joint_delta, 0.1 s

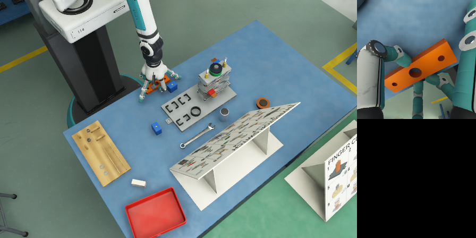R joints -16 38 131 0 11 -159, 412 101 3, 0 0 -100, -100 10 0, 34, tips 0 -26 133, 103 -34 137, 12 21 133, -11 21 132, -103 -33 138. Torso joints 723. Base. Camera 1035 -326 1025, -36 33 -87, 67 74 0

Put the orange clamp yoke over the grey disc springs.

R499491501501510501485t500517488i494502504m495484489r506485490l504501503 B500500500
